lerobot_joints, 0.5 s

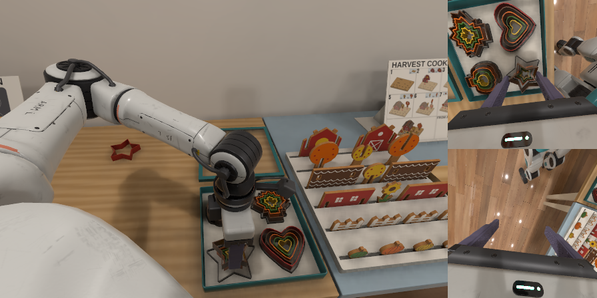R joints 156 77 -119 118 -61 115 -103, 300 -370 324, 0 0 -100, 56 83 0, 128. L joints 86 54 -99 131 -100 82 34, 327 195 55, 0 0 -100, -69 -72 0, 74. Torso joints 399. Base. Head 40 40. Camera 135 55 527, 58 49 -64, 65 -76 0
{"right_j1.pos": 156.3, "right_j2.pos": 77.5, "right_j3.pos": -119.4, "right_j4.pos": 117.6, "right_j5.pos": -60.6, "right_j6.pos": 115.0, "right_j7.pos": -102.6, "right_grip.pos": 100, "left_j1.pos": 86.4, "left_j2.pos": 54.1, "left_j3.pos": -99.4, "left_j4.pos": 131.3, "left_j5.pos": -99.7, "left_j6.pos": 82.4, "left_j7.pos": 34.5, "left_grip.pos": 58, "t1.pos": 398.7, "forward.pos": 0.0, "left.pos": 0.0, "turn_left.pos": 0.0, "pan.pos": 40.2, "tilt.pos": 40.1}

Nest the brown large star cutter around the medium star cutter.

{"right_j1.pos": 156.4, "right_j2.pos": 77.5, "right_j3.pos": -119.4, "right_j4.pos": 117.7, "right_j5.pos": -60.6, "right_j6.pos": 115.0, "right_j7.pos": -102.5, "right_grip.pos": 100, "left_j1.pos": 83.4, "left_j2.pos": 54.0, "left_j3.pos": -101.2, "left_j4.pos": 130.7, "left_j5.pos": -104.4, "left_j6.pos": 80.1, "left_j7.pos": 34.8, "left_grip.pos": 52, "t1.pos": 398.7, "forward.pos": 0.0, "left.pos": 0.0, "turn_left.pos": 0.0, "pan.pos": 40.1, "tilt.pos": 40.1}
